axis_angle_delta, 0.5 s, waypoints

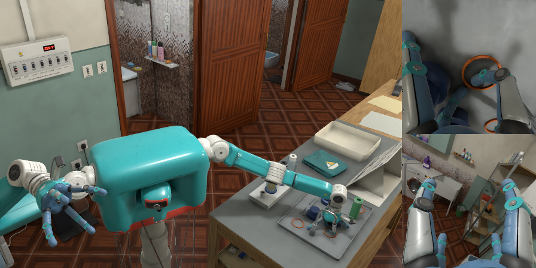R 413 -292 1446, 90 44 -7, 39 -86 -33, 126, tips 0 -73 123, 72 0 123, 0 72 123, -72 0 123. L 315 744 824, 0 -1 -100, 93 -38 0, 14, tips 0 14 111, 95 0 109, 0 -14 111, -95 0 109. Base. Camera 1012 -295 1996, -76 39 -52, 45 89 2

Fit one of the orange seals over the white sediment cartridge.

right position: 0.0 0.0 0.0; middle: 0.0 0.0 0.0
left position: 0.0 0.0 0.0; gripper: 0.0; thumb: 0.0 -1.0 0.0; index: 0.2 0.0 -0.1; middle: 0.0 1.0 0.0; ring: -0.2 0.0 -0.1
base: 0.0 0.0 0.0
